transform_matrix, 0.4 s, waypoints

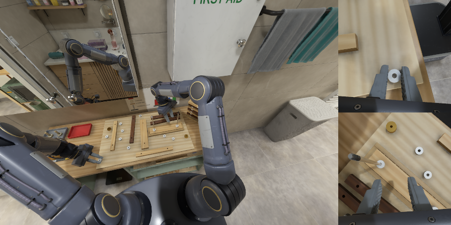R 502 -115 139, -24 -25 -94, -72 70 0, 40. L 355 356 29, -14 -56 -82, -97 25 0, 19. Base. Camera 49 -14 742, 63 -13 -76, -20 -98 0
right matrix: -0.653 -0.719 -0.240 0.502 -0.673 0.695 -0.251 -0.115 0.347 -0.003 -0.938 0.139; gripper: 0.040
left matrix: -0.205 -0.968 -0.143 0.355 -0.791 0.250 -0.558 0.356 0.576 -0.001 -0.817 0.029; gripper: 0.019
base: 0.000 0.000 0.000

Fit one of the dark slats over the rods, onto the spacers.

right matrix: -0.274 -0.955 -0.115 0.545 -0.877 0.297 -0.378 -0.131 0.395 -0.003 -0.919 0.120
left matrix: -0.205 -0.968 -0.143 0.355 -0.792 0.250 -0.558 0.356 0.576 -0.001 -0.818 0.029; gripper: 0.011
